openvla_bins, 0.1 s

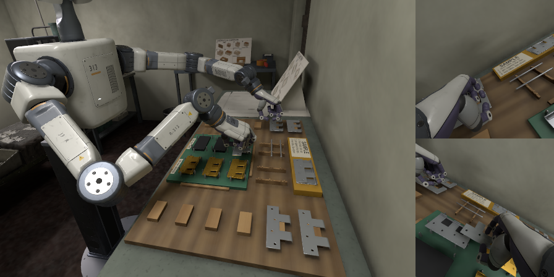R 105 29 770, 14 74 66, 98 -1 -20, 13, tips 17 28 107, 17 67 108, 6 45 63, -10 43 56, -22 42 51. L 263 -70 965, 6 98 21, -95 -2 32, 3, tips 18 -34 107, 18 -61 108, 6 -43 74, -10 -41 66, -21 -39 60. Base. Camera 1296, -6 -89 -45

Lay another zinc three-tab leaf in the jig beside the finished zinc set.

130 121 143 129 128 127 0 128 128 128 128 128 128 128 128 128 128 128 128 128 128 128 135 124 137 128 128 128 10 128 128 128 128 128 128 128 128 128 128 128 128 128 128 128 128 128 128
